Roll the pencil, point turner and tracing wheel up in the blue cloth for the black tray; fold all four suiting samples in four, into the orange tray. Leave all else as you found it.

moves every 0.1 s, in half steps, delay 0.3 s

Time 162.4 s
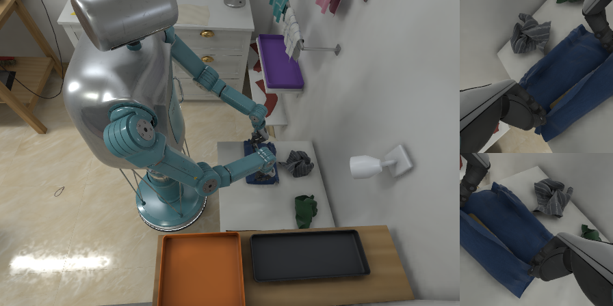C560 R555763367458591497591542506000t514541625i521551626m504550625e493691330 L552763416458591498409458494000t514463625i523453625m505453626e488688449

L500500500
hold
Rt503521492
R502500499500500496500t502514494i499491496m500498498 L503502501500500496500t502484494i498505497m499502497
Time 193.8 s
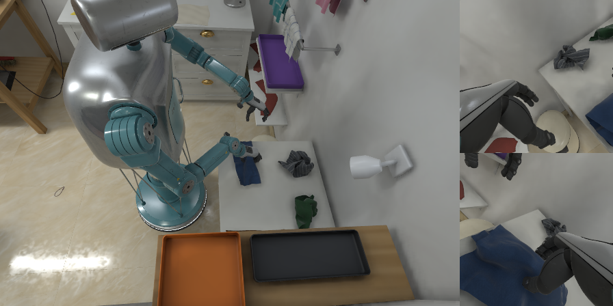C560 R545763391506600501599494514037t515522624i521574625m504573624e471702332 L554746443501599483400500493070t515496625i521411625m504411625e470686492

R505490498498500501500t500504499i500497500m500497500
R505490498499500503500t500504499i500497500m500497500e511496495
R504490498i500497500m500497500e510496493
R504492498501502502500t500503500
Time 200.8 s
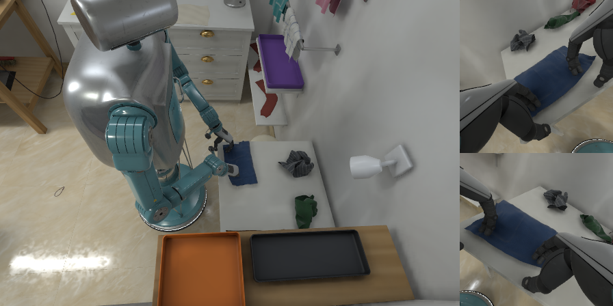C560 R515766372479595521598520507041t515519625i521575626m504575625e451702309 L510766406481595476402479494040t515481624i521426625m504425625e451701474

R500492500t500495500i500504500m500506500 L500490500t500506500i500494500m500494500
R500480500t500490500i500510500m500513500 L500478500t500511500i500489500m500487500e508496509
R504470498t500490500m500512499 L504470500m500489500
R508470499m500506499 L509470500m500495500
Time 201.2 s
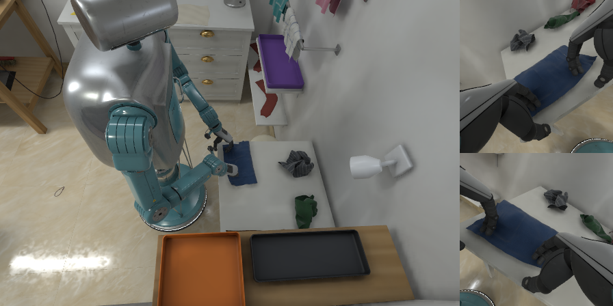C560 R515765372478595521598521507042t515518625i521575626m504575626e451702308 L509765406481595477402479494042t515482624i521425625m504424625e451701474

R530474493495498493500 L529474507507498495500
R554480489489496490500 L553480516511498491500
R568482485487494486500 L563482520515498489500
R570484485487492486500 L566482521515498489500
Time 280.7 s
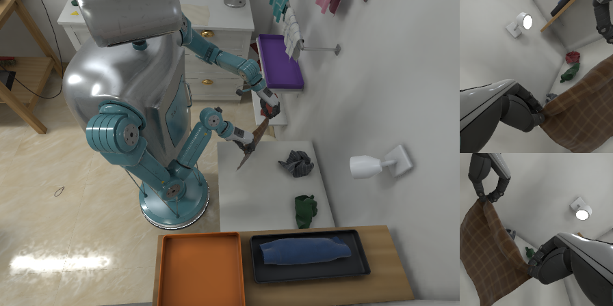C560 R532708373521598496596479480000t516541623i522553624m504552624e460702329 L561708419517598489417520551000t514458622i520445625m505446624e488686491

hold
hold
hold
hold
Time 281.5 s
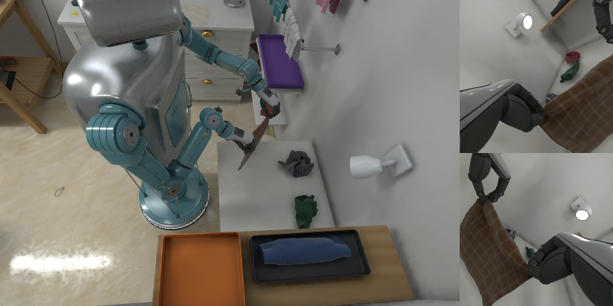C560 R532708373521598496596479480000t516541623i522553624m504552624e460702329 L561708419517598489417520551000t514458622i520445625m505446624e488685491

hold
hold
hold
hold
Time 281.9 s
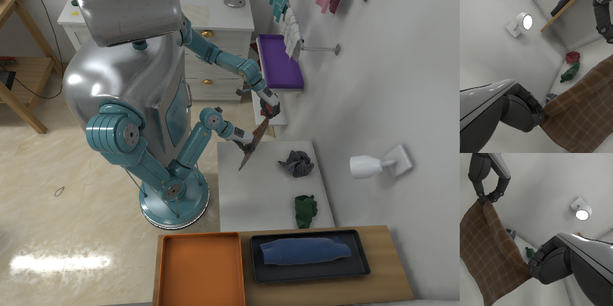C560 R532708373521598496596479480000t516541623i522553624m504552624e460702329 L561708419517598489417520551000t514458622i520445625m505446624e488685491

R486504482501500502500 L481504487501496502500
R473508464501500506500 L461508471502494504500
R467508455501502508500 L451508463504492505500
R466508458501502506500 L453508464504492505500
R468510457501500506500 L454510466502492505500
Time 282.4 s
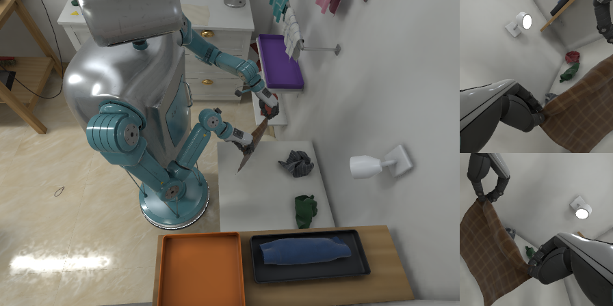C560 R530709370519598496596481480000t516541623i522553624m504552624e457702326 L557709416516598490415519549000t514458622i520445625m505446624e486688489

R471512460501500506500 L459510468502492505500
R493522468 L484520474
R517532479 L513534481
R534536483 L532538484
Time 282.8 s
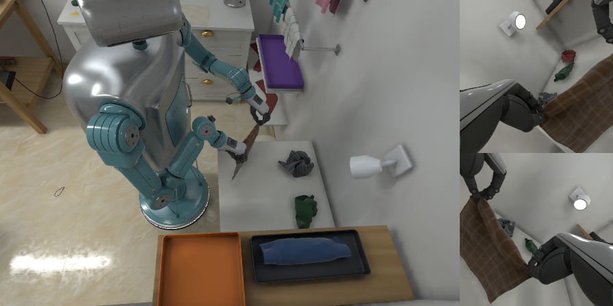C560 R523711360514599497597486479000t516541623i522553624m504552624e450703319 L547711408513599493412515544000t514458622i520445625m505446624e484693482

R538536481501500502500e512494482 L538534483
R537534479e513494481 L539532480
R538532481 L538532481
R537532484 L536532482501500502500
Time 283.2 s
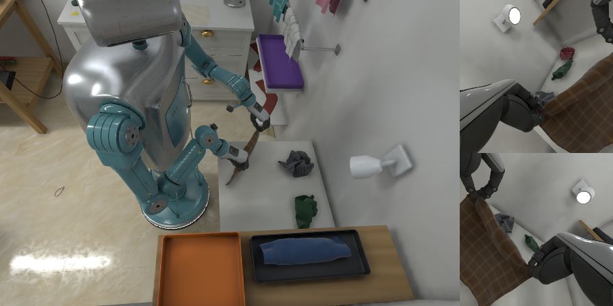C560 R528718356513599497597486479000t516541623i522553624m504552624e450702315 L552718405513599494411514544000t514458622i520445625m505446624e485694477

R534530483501500502500 L532532484
R532530484 L532530484501500502500
R532530484501500502500 L532530484502500504500
R531532486501500502500 L532530484
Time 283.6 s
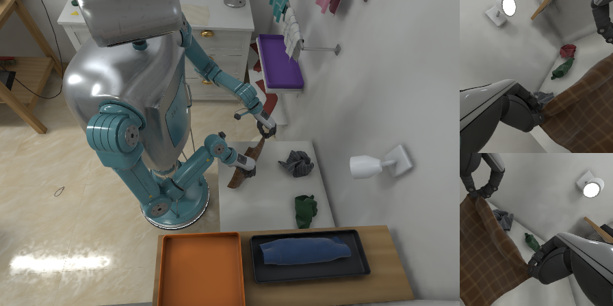C560 R536725353512599497597488479000t516541623i522553624m504552624e453701313 L560725401511599494411513544000t514458622i520445625m505446624e489695471

R532532484501500502500 L532532484501498502500
R536538482502500504500 L536538482503498501500
R541542480502500504500 L539544480502500504500
R543546479500500504500 L543546479502500504500
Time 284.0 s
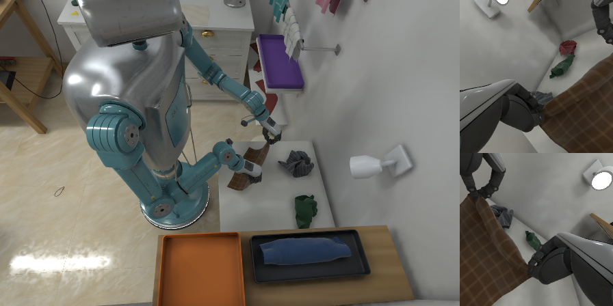C560 R543732349510599498597489479000t516541623i522553624m504552624e456700312 L567732398509599495411510544000t514458622i520445625m505446624e493695466

R541546480500500504500 L543544479502500504500
R538540481502500504500 L538540481502500504500
R534534483502500504500 L534534483502500504500
R532532484502500504500 L532532484502500504500
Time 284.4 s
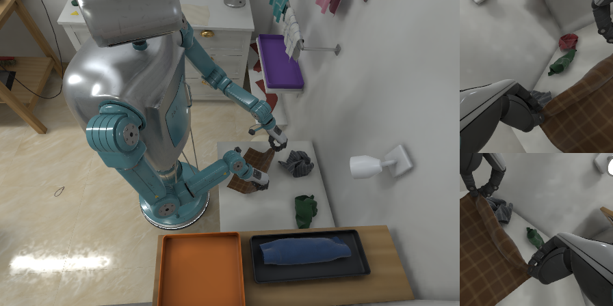C560 R551741345507600498598493479000t516541623i522553624m504552624e461699313 L575741393506600497410507544000t514458622i520445625m505446624e499693457

R530530484502500504500 L531530486502500504500
R518520492 L518520492
hold
L500500500
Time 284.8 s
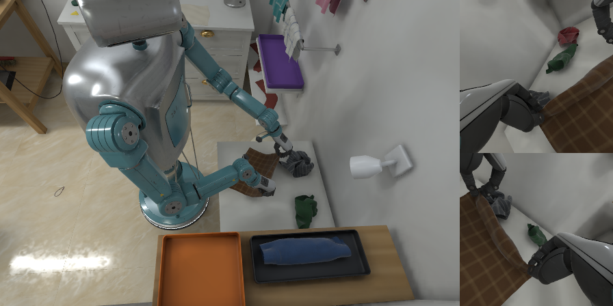C560 R558749342503600499598496479000t516541623i522553624m504552624e467697314 L582749390503600498410504544000t514458622i520445625m505446624e504689448

hold
hold
hold
hold
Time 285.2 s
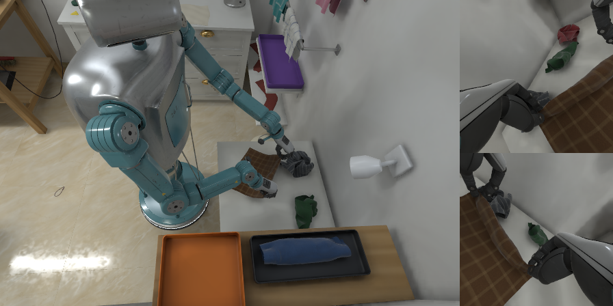C560 R559749341503600499598496479000t516541623i522553624m504552624e467697315 L583749390503600498410503544000t514458622i520445625m505446624e505689447

R485496506501500508500e504496494 L485496506505500507500
R473494514503500516500 L472494515508500514500
R467490519504500518500 L464492518507500516500
R467492519504500520500 L464494518508500518500
R465500520506500524500 L464500518512500521500
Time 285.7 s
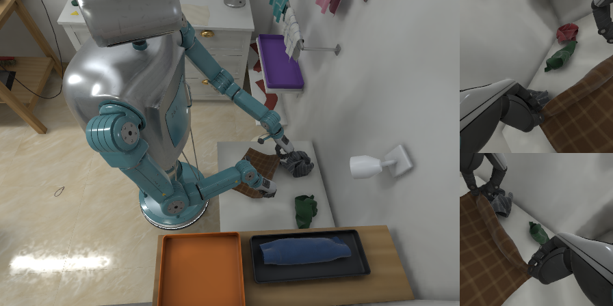C560 R555749343496600501598504479000t516541623i522553625m504552624e468697314 L579748392497600502410497544000t514458622i520445625m505446624e505689448

R464510518507500525500 L464508518513500525500
R462514519506500528500 L462514519511500526500
R463516521506500528500 L462516519511500526500
R463520521506500528500 L463520521514500527500
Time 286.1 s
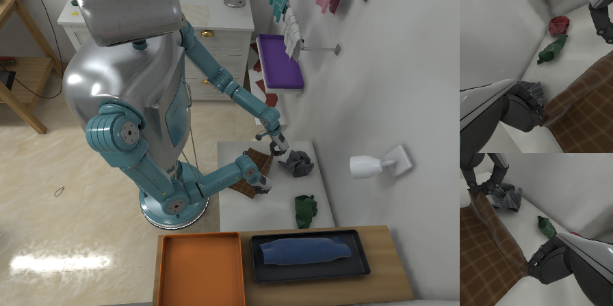C560 R548749347482598504596518479000t516541623i522554625m504552624e468697315 L572749395484598508412482543000t514458622i520445625m505446624e504689450

R464524518506500528500 L464522518514500527500
R464524518506500528500 L463526516514500527500
R465524520506500528500 L465526515513500525500
R470524516505500522500 L470522516509500520500
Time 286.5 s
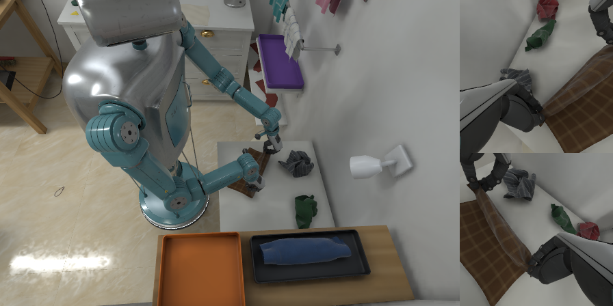C560 R539753351462592508590539481000t516542623i522554625m504552624e470697319 L563753400465592517417461541000t514458622i520445625m505446624e506688449

R473522514505500515500 L473520514506500515500
R475520513503500512500 L475520513505500511500
R477518512502500510500 L476520510504500509500
R486512508501500506500 L485512506502500505500
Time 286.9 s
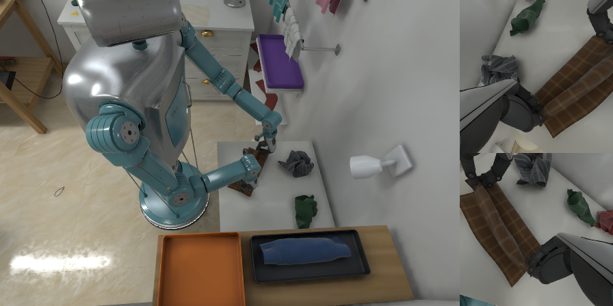C560 R532757355448585512583553482000t516542623i522554625m504552624e471697322 L556757403452585523424447537000t514458622i520445625m505446624e506687446

hold
hold
hold
hold
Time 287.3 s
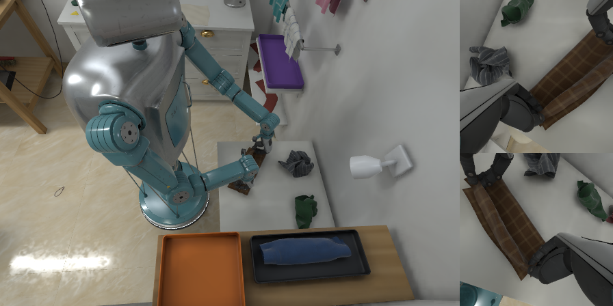C560 R529760356444582512580557483000t516542623i522554625m504552624e471697323 L552760405449582525426443536000t514458622i520445625m505446624e505688446

hold
L502500499
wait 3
R512490493499500492500 L513490494497500493500
R525482487497500484500 L525482487494500485500
R530478483496500480500 L530478484492500482500
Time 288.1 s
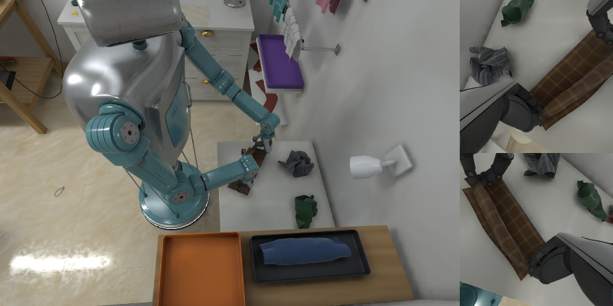C560 R529760356444582512580557483000t516542623i522554625m504552624e471697323 L553760405449582525426443536000t514458622i520445625m505446624e506688446

R530478484496500480500 L530478484492500482500
R530478484496500480500 L531478486490500483500e503498516
R532478484496500480500 L531480486489500481500
R533484481495500478500 L535484485491500480500t502488496
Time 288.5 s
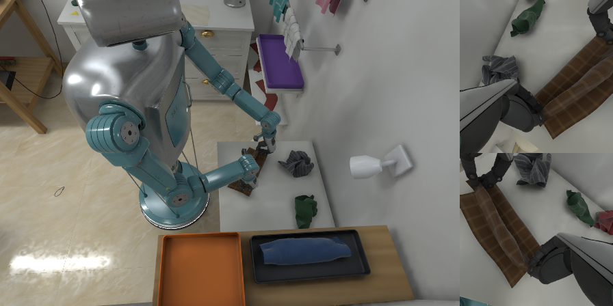C560 R535756353455589510587546481000t516542623i522554625m504552624e470697321 L559756401459589520420454539000t514458622i520445625m505446624e505688447

R537490479495500478500 L537488479491500480500
R537494479495500478500 L539492479489500481500
R539492480495500478500 L539494480489500481500m500504498
R539492480495500478500 L539494480491500480500
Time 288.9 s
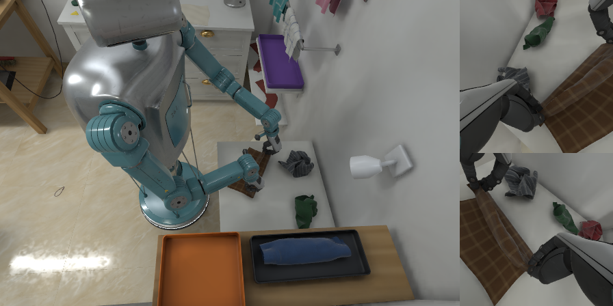C560 R542753349469595507593532480000t516542623i522554625m504552624e469697318 L567752398472595514415469542000t514458623i520445625m505446624e506688449

R539496479495500478500 L539494480491500480500
R540506478496500482500 L539504480490500483500
R541516480497500484500 L541516480491500484500
R543520479498500486500 L543522479494500485500
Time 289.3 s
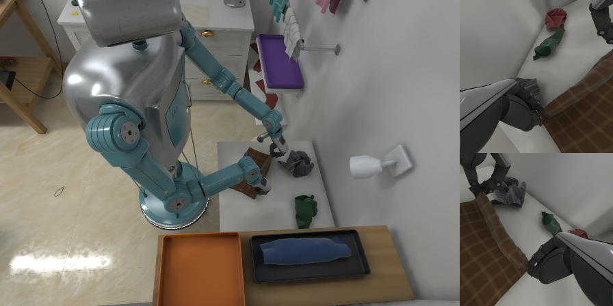C560 R551751345484599503596516479000t516542623i522554625m504552624e469696316 L576751393486599507411484544000t514458623i520445625m505446624e507687447

R538520481496500486500 L539520480495500489500
R514510492498500495500e507494497 L515510494498500496500
R485502506502500504500 L485500506502500504500
R473496514503500507500 L472496515503500507500
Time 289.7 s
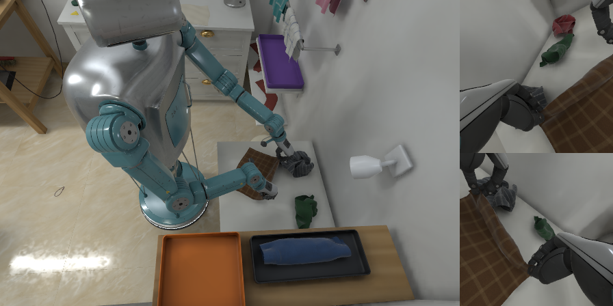C560 R561755340495600501598505479000t516542623i522554625m504552624e472695317 L585755389495600502410495544000t514458623i520445625m505446624e510684439

R470498516502500510500 L470498516505500507500
R470502516503500512500 L470502516507500510500
R466504517504500514500 L466506517506500513500
R464506518502500514500 L466508517506500513500
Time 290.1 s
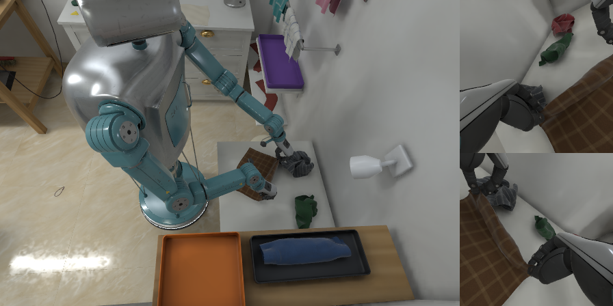C560 R556755342491600502597510479000t516542623i522554625m504552624e471696316 L580755391492600504411491544000t514458623i520445625m505446624e508686443

R465508520502500514500 L466508517506500513500
R469510518502500514500 L466510517506500515500
R470512516504500514500 L470510516506500515500
R472512515504500514500 L472512515507500512500
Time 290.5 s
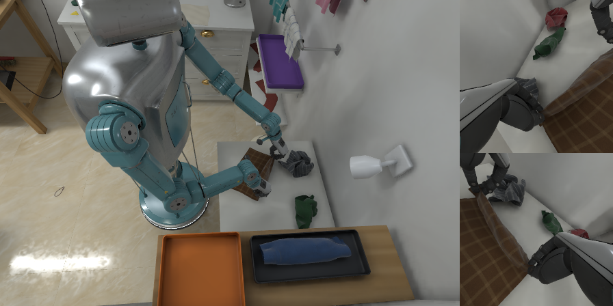C560 R549756346481598504596520479000t516542623i522554625m504552624e469697317 L573756395483598508412481543000t514458623i520445625m505446624e505688446

R472512515504500514500 L471512513507500512500
R472512515502500514500 L471514513506500513500
R473512514503500512500 L473512514505500511500
R475512513502500510500 L475512513504500509500
